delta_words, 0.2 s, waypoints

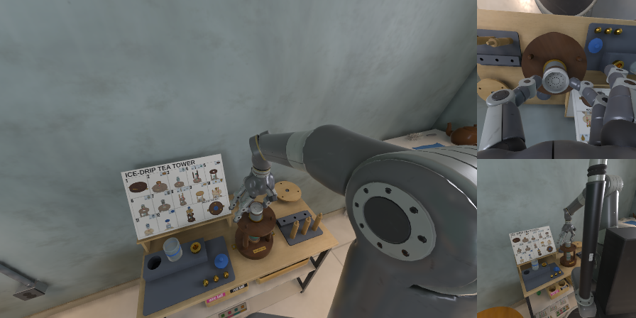R 72 550 442, -3 100 -1, -94 -3 -33, 51, tips 0 -40 176, 30 96 176, 0 35 178, -30 95 176. Base. Camera 810, 0 58 81, 100 0 0

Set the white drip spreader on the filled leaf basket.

R up 1 open 13t500495500i500517490m500508500r500516491 B500500500
